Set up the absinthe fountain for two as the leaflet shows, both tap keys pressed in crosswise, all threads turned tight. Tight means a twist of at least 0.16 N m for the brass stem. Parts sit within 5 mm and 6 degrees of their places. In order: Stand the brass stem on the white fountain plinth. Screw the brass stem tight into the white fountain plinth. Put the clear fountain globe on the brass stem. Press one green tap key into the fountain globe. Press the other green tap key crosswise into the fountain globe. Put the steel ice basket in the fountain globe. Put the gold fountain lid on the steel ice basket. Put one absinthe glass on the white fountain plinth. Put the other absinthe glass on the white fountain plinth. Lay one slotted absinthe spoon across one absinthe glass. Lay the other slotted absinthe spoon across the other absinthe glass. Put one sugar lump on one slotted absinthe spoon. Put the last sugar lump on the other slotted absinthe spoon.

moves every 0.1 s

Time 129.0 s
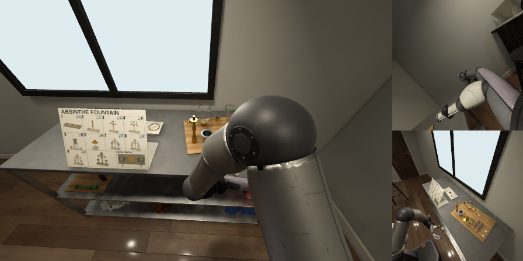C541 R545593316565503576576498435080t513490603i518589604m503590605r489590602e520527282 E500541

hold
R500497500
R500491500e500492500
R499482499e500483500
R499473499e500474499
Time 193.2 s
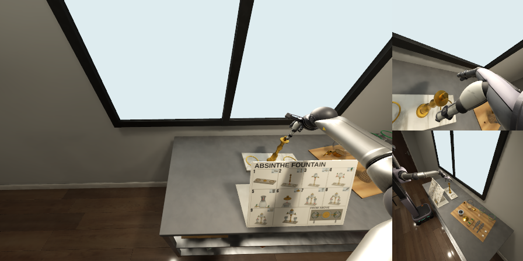C541 R614607373487598514561496579080t513490603i520589604m505590605r492534555e597563272 E500541

hold
hold
R501494495501500500500t499502501i500497501m500497500
R503489491501501501500t499505501i500496501m500496500
R505485486i500495501m500495500
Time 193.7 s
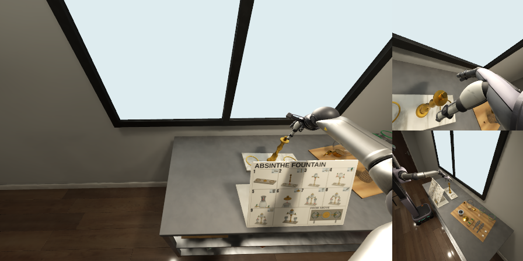C541 R614606372487598515561496579080t513491604i520587605m505588605r492534555e598563271 E500541

R505484482t500505501i500495500m500495500
R506485478499500500500i500496500m500495500
R506488476498499499500i500496500m500495500
R506492476498498498500i500496500m500495500
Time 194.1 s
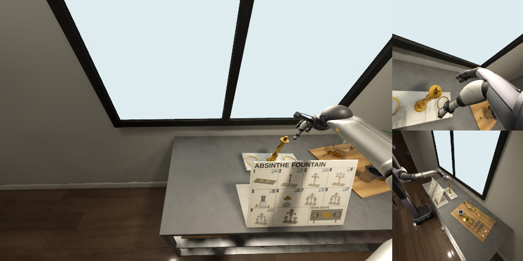C541 R617601366487598515561496579073t512495605i520581605m505582605r492534555e601563265 E500541

R505496478497498498500
R503498485t500502500
Rt500502499
Rt500503500
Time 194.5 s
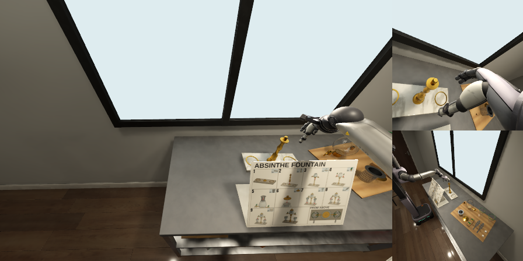C541 R618601360488599512560497580068t513498605i520578605m505578605r492534555e603564261 E500541

R499499499t500503500
Rt500506501i500496500m500496500
Rt500501500i501500500m500499500
Rt500507500i500496500m500496499r500500499 B500499501
Rt500499499i500502500m500502500r500500501 B497492507
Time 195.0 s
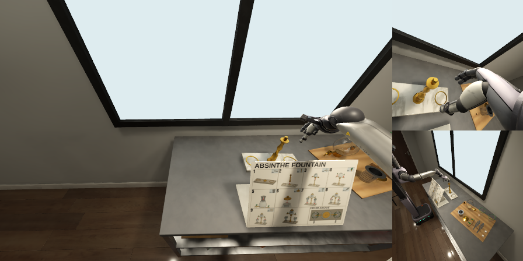C541 R618601360488599512560497580061t513503605i520576605m505576605r492534555e603564261 E500541

Rt500498499 B491480519
Rr500500501 B485466533
Rt500498500 B481455543
B479449549
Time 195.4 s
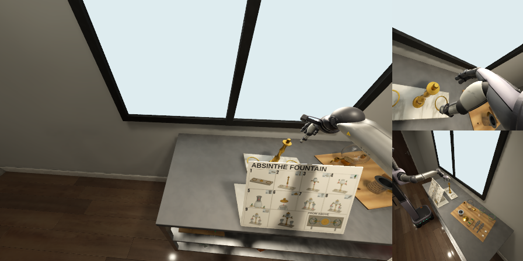C541 R619600360488599512560497580064t513501604i520577605m505578605r492534556e604564260 E500541

B479447551
B480450548
B483458541
B488470529
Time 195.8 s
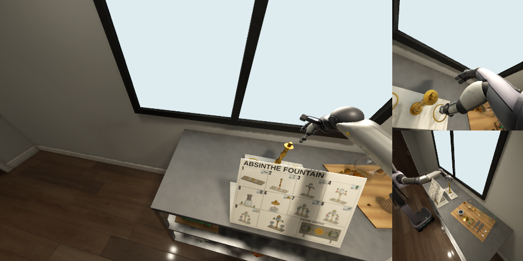C541 R618601360488599512560498580064t513501605i520578605m505578605r492534556e601564261 E500541

B494485516
B496492509
B492487514
B484474527
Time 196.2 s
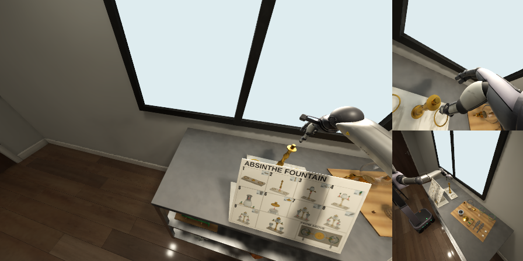C541 R619600360489599512560497580064t513501605i520578605m505578605r492534556e605564259 E500541

B477462540
B473454549
B471451552
B472452550
